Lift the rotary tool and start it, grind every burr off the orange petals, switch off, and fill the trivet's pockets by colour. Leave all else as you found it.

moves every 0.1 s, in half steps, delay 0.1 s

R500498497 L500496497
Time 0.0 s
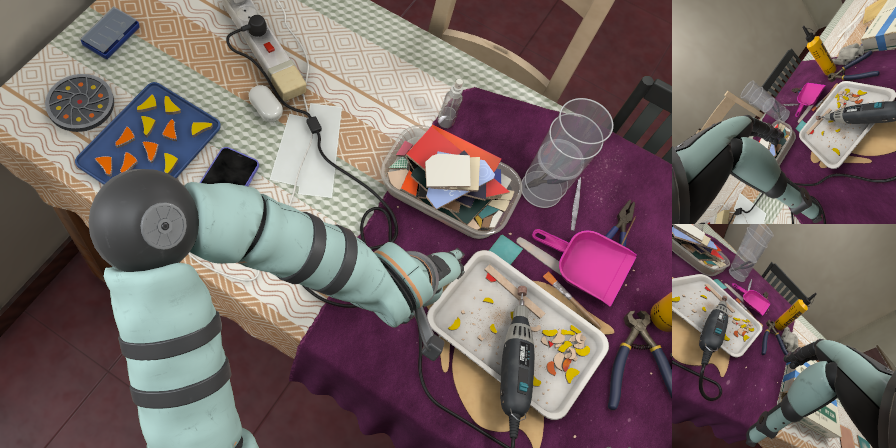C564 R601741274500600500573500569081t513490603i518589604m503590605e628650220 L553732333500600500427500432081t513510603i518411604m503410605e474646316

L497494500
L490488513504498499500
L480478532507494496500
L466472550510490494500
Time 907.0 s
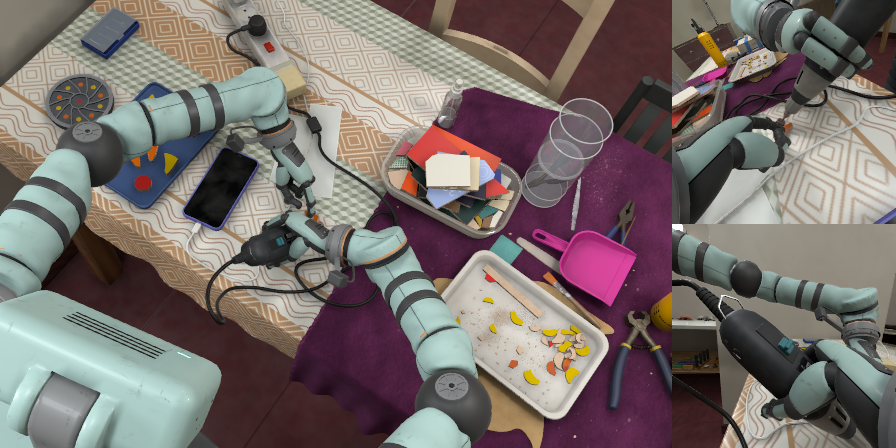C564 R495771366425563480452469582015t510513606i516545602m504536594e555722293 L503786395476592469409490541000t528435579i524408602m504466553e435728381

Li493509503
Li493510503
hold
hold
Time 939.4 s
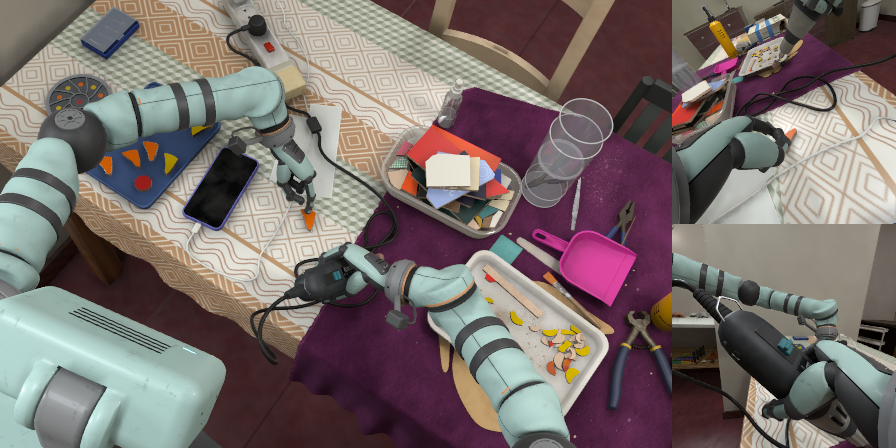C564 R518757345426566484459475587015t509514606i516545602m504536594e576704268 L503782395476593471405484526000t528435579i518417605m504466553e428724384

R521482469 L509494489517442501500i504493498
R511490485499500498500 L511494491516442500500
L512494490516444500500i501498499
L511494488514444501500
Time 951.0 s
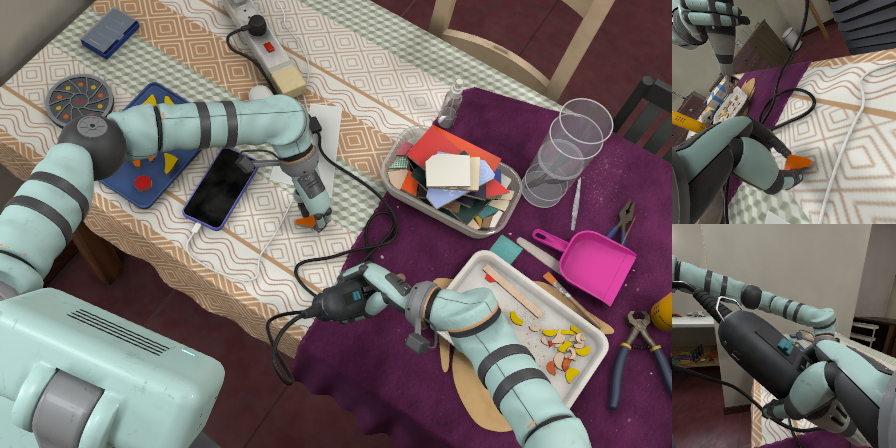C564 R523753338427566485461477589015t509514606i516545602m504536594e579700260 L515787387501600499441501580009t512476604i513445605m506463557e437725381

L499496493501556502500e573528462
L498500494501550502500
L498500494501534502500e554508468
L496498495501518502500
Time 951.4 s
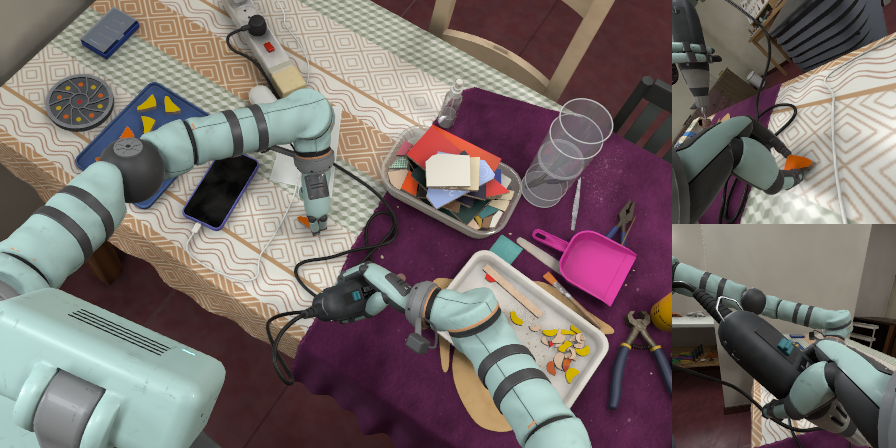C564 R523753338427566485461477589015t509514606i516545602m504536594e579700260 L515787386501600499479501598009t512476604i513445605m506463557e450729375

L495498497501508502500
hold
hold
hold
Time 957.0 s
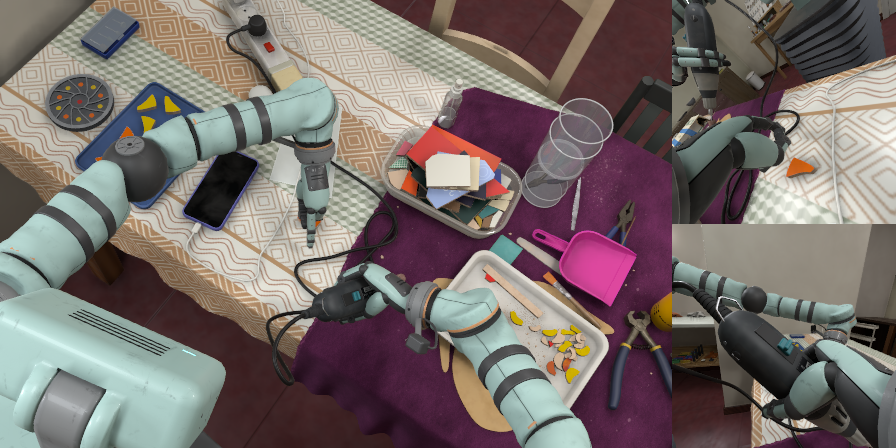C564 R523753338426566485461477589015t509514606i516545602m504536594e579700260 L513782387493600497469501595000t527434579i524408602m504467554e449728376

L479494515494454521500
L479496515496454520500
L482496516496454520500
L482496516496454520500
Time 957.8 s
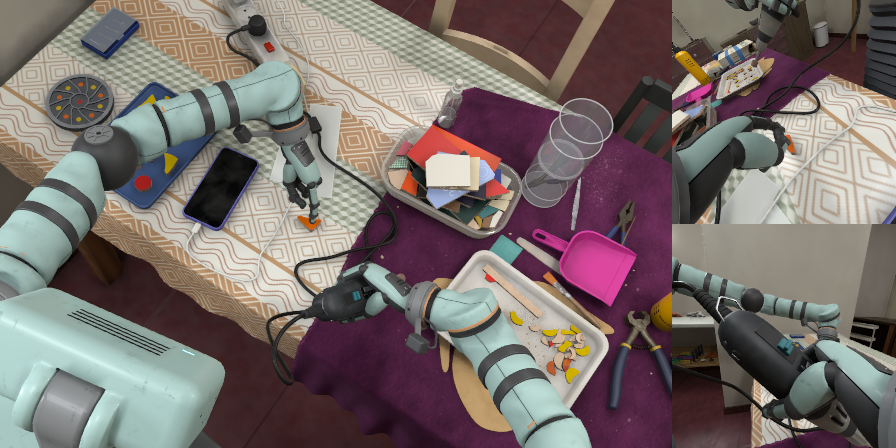C564 R523753338426566485461477589015t509514606i516545602m504536594e579700260 L504782395472593475415488551000t527434579i524408602m504467554e438728380

L494496500498490504500
hold
hold
hold
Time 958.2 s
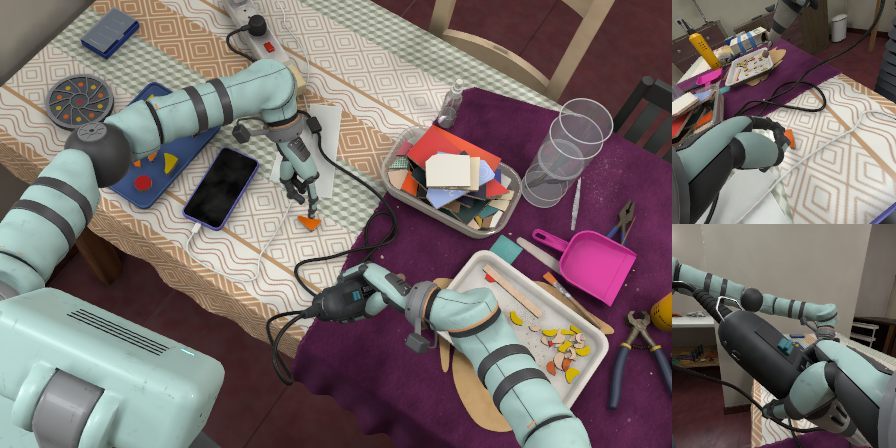C564 R523753338426566485461477589015t509514606i516545602m504536594e579700260 L504782396471592472412486546000t527434579i524408602m504467554e437728380

hold
hold
hold
hold
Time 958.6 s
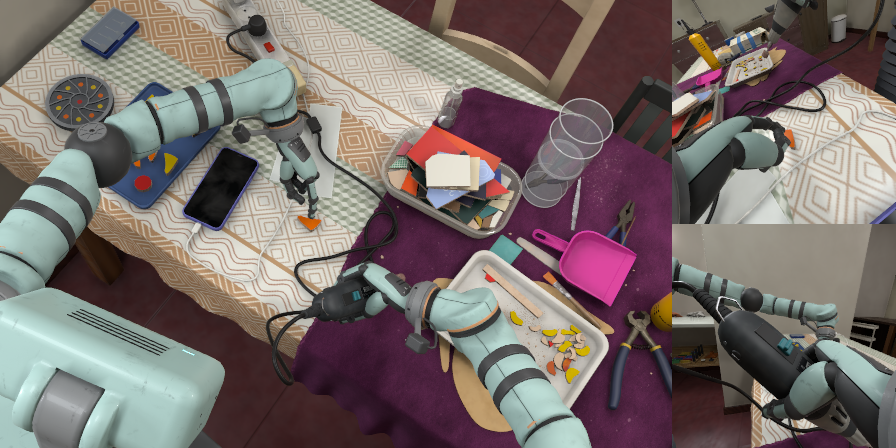C564 R523753338427566485461477589015t509514606i516545602m504536594e579700260 L504782396471592472412486546000t527434579i524408602m504467554e437728380

hold
hold
hold
hold
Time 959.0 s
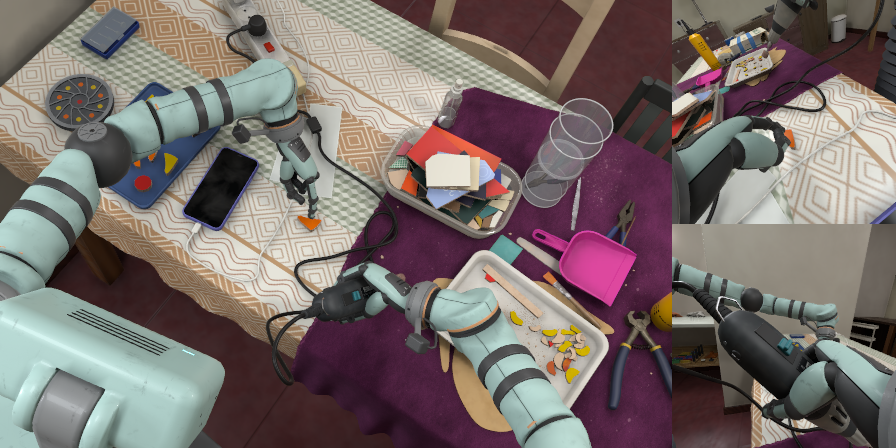C564 R523753338426566485461477589015t509514606i516545602m504536594e579700260 L504782396471592472412486546000t527434579i524408602m504467554e437728380

hold
R494496502500502500500 L500504497500504500500
R487498509500506500500 L503510497502506499500
R479500518501510502500 L502514496502506499500
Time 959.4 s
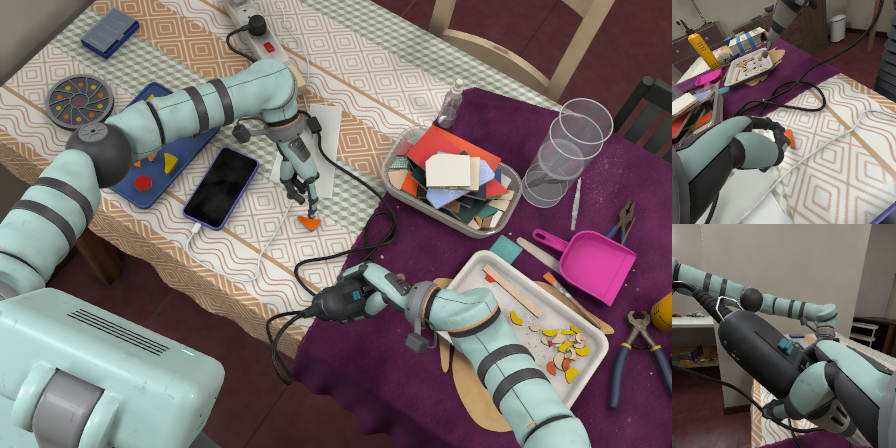C564 R523753338426566485462477589015t509514606i516545602m504536594e579700260 L504782396471592473413486547000t527434579i524408602m504467554e438728380

R471500525501512502500 L499514498
R465502530501514502500 L499512498500502500500
R463502531504516502500 L497510497
R463502531504516502500 L496510495
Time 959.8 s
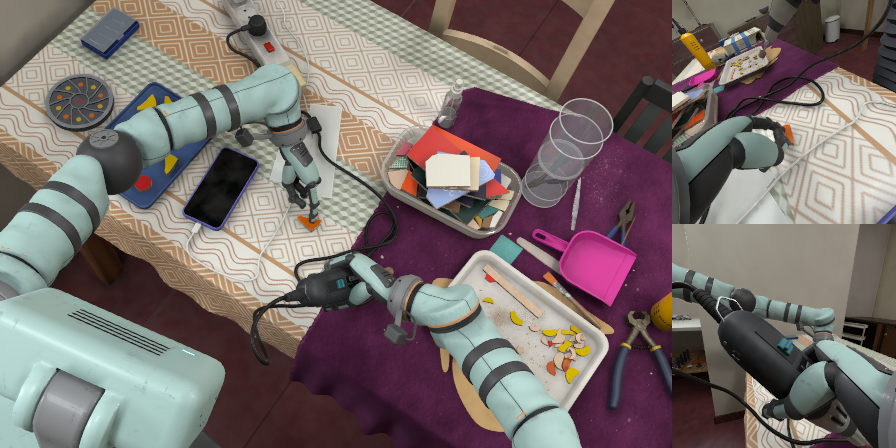C564 R517754344424565492470476592015t509514606i516545602m504536594e578702264 L505786396471592474414487550000t527434579i525408602m504467554e441730378

R465504530503516503500 L498512494
R466504531503516503500 Li497502501
R466504531503516503500 L497508497i496504502
R465502533503516503500
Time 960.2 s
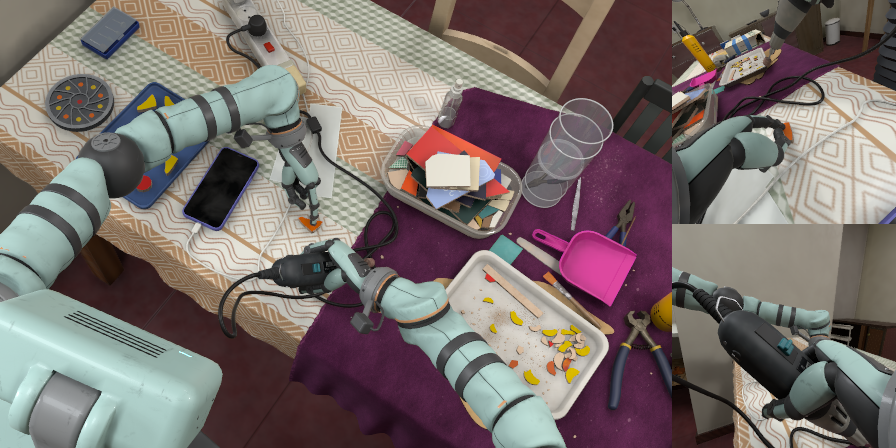C564 R509756351422563502481473594015t509514606i516545602m504536594e576708268 L505787396472592473414489550000t527434579i528404600m504467554e442730378

R465504533503516503500 Li495505502
R466502531503516503500 Li495506502
R465502530503516503500 Li495506503
R465502530504516502500 Li494506503
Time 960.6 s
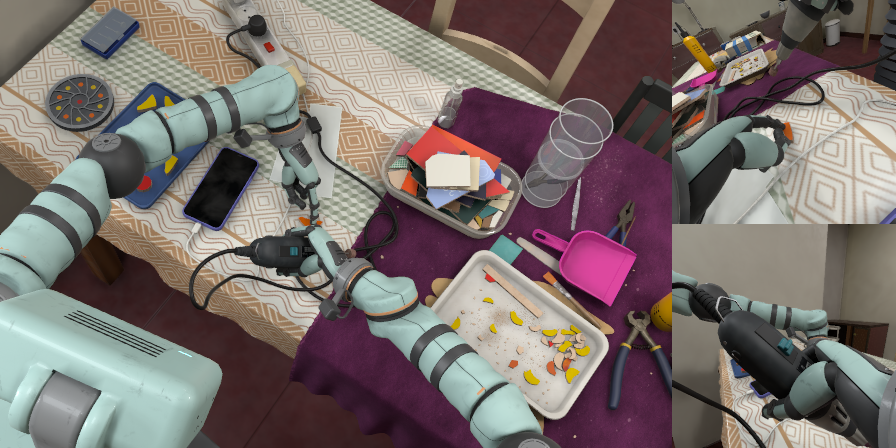C564 R501758359421561512492472596015t509514606i516545602m504536594e573714273 L505787396472592472414489550000t527434579i528405600m504467554e442731378

R468504530504516502500
R474504525503512503500 Li493507503
R480504520501508502500 Li493508503
R488504513
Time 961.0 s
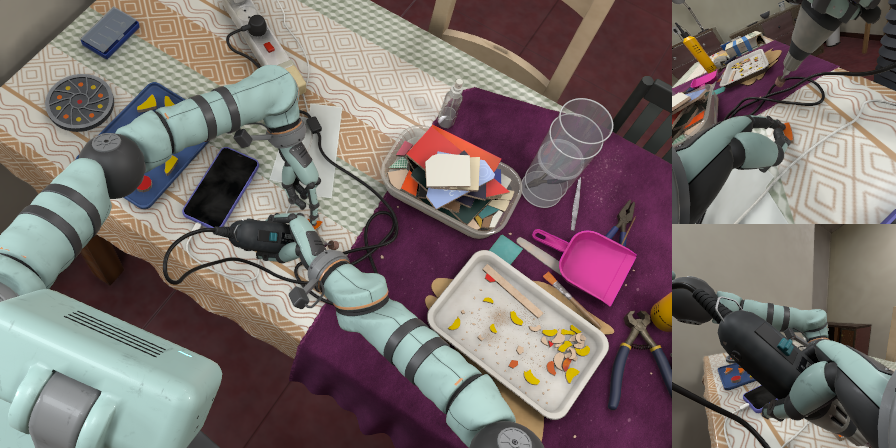C564 R494759366422559521503470595015t509514606i516545602m504536594e569722278 L505787396473592472414489550000t527434579i528405601m504467554e442731378

R492504509 Li492509503
R495504510 Li492509503
R494506508 Li491510503
R495506507
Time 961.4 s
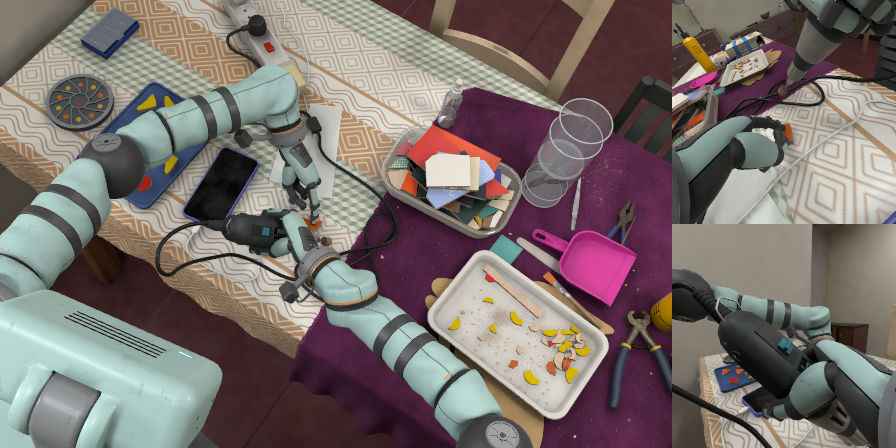C564 R492761369422558522504469595015t509514606i516545602m504536594e566724280 L505787396473592472414490550000t527434579i527406601m504467554e442731378

R495506507 Li491510503
R495504510 Li491511503
R495504510
R494506508 Li491511504
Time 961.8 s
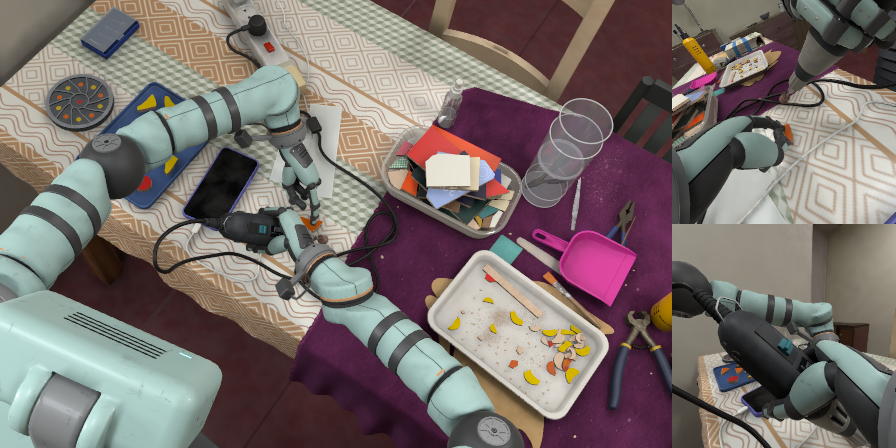C564 R491763371422558523505469595015t509514606i516545602m504536594e565726282 L505786395473592472414490550000t527434579i526406601m504467554e442731378

R494506508 Li490511504
R494504508 Li490512504
R496504508
R497502505 Li490511503
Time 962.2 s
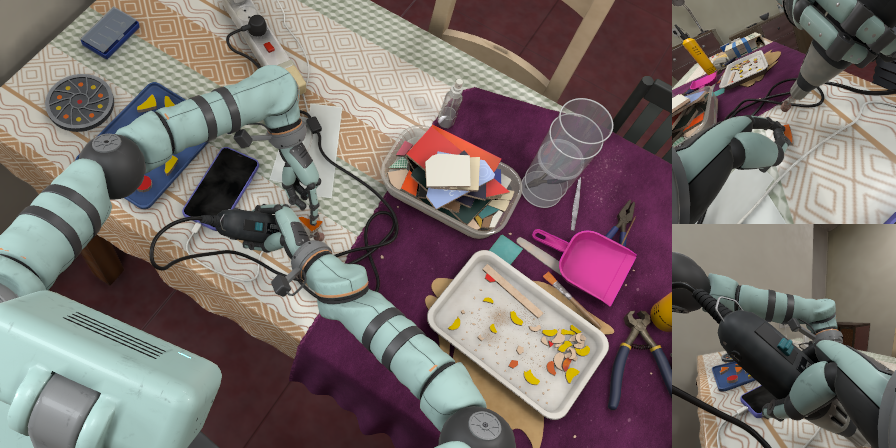C564 R489766373422558523504469595015t509514606i516545602m504536594e563728283 L505786395473592472414490551000t527434579i525406602m504467554e442731378

R500500503500502500500 Li490512503
R501498502
Li491512503
hold
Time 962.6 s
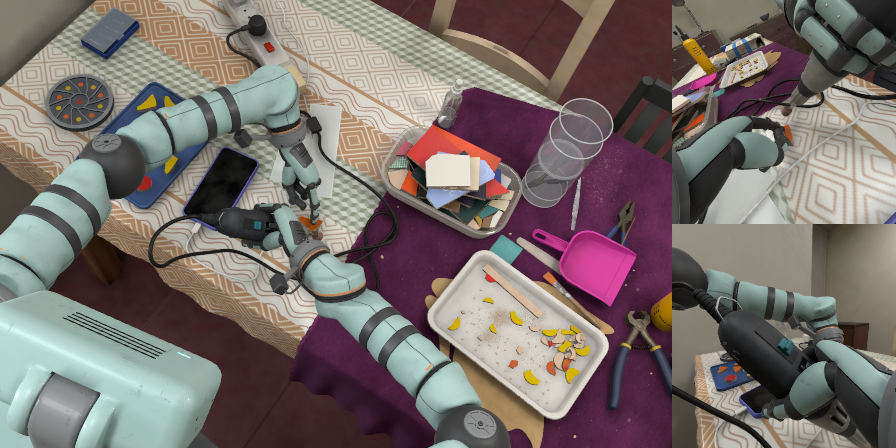C564 R489767374422558523505469595015t509514606i516545602m504536594e562730284 L505786395473592472414490551000t527434579i524407602m504467554e442731378

Li492512503
hold
hold
R498500504499500498500 Li492513503
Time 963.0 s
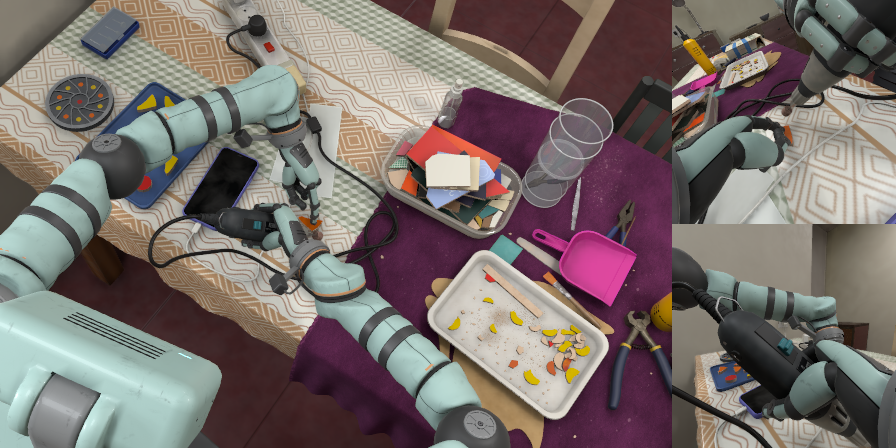C564 R489767374422558523505469595015t509514606i516545602m504536594e562730284 L505786395473592472414490551000t527434579i524407602m504467554e442731378

R496506508499502498500
R496510511499504498500
R495510512
R495504510500502497500
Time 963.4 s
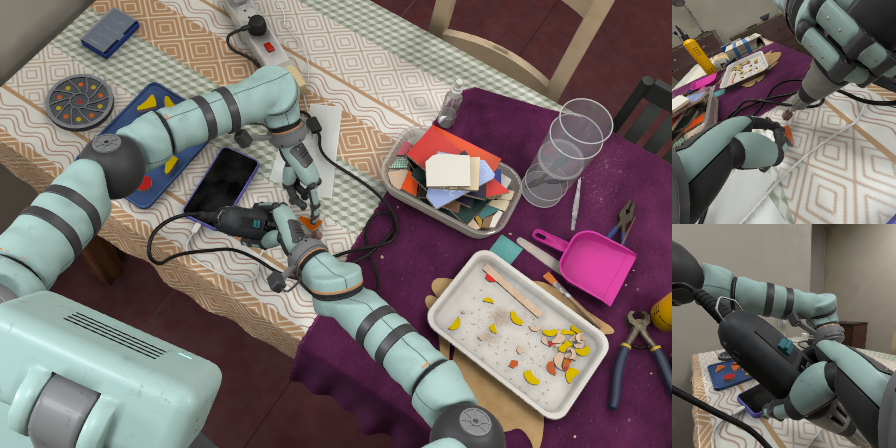C564 R488768375423559524506469595015t509514606i516545602m504536594e560731285 L505786395473592472414490551000t527434579i524407602m504467554e442731378

R497500505
R497498503499500498500
R498498501
hold
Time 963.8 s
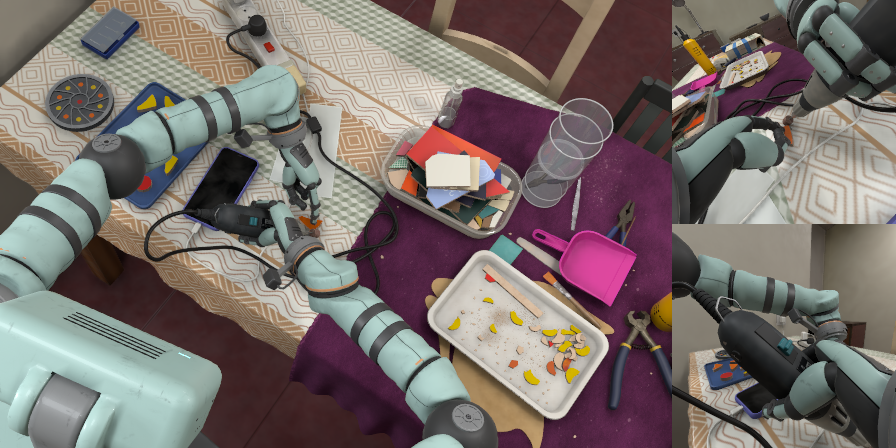C564 R487770377423559525507470595015t509514606i516545602m504536594e559732286 L505786395473592472414490551000t527434579i524407602m504467554e442731378

R500498500
Li493513504
hold
R500496500
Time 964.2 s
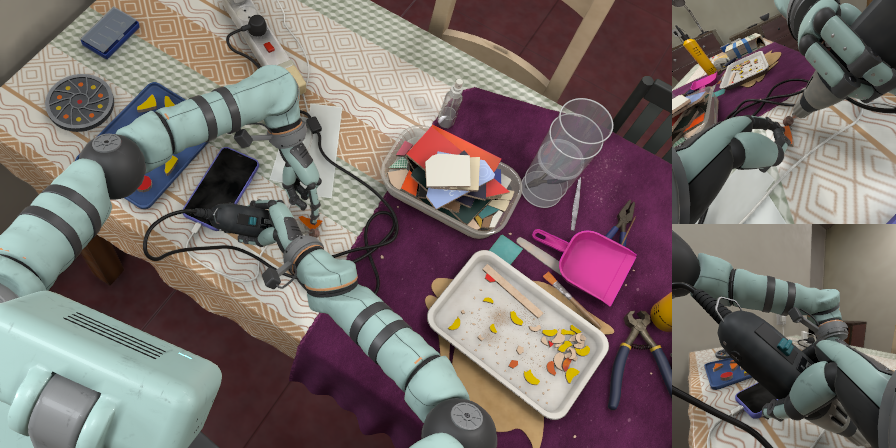C564 R487770377423559524507470595015t509514606i516545602m504536594e558732286 L505786395473592472414490550000t527434579i524407602m504467554e442731378

hold
hold
R500496500 Li493512503
R500496503
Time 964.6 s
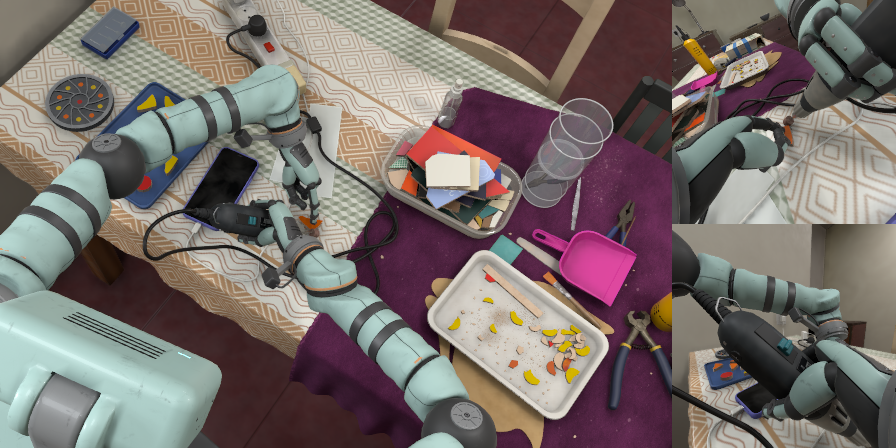C564 R487770377423559524507470595015t509514606i516545602m504536594e558732287 L505786395473592472414490550000t527434579i524408602m504467554e442731378

R500496503500502500500
hold
hold
R499496498
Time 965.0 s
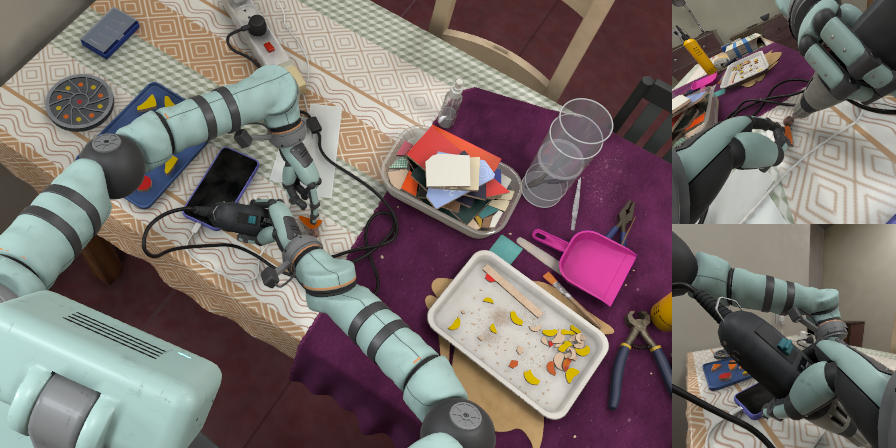C564 R487770378424559525508470595015t509513606i516545602m504536594e558732287 L505786395473592472414490550000t527434579i524408602m504467554e442731378

hold
R499496498
R499496498 Li494513503
R499498498
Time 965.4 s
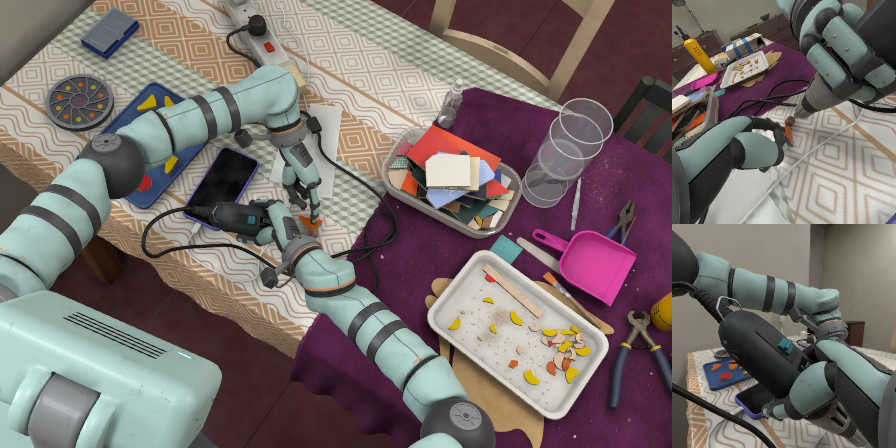C564 R487770377424559525508470595015t509514606i516545602m504536594e558732286 L505786395473592472414490550000t527434579i524408602m504467554e442731378

hold
R499496498
hold
R500496500 Li494512502
